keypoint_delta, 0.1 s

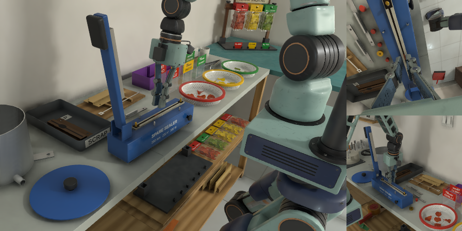R -15 400 809, -12 98 -16, 80 0 -61, 12. Base. Camera 1307, 3 49 87, 100 -7 0

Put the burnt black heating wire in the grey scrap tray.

R501516501500499500500499500 B500500500
